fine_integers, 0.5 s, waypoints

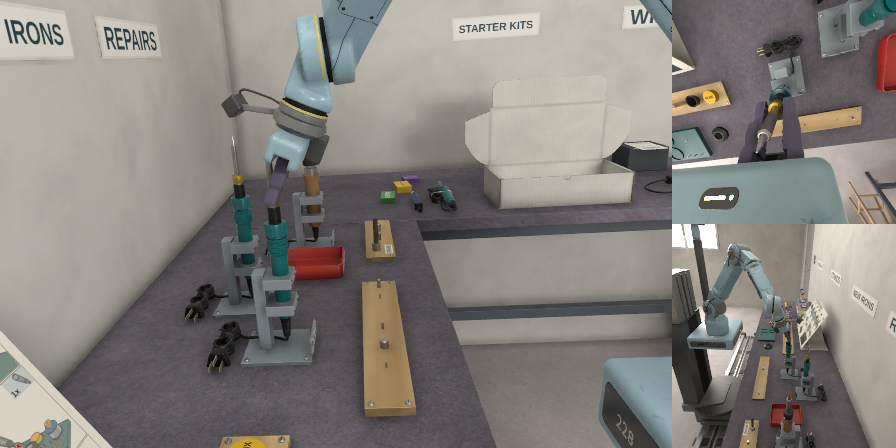R 534 -312 237, 42 -1 -91, -2 -100 0, 16. Base. Camera 411 347 404, 6 -95 -31, -100 -4 -7
53372,-31181,23683,30593,-302,6816,1640,0,0,0

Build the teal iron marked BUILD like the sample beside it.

52790,-30695,23775,27282,-10469,6106,978,-4,-14,-2
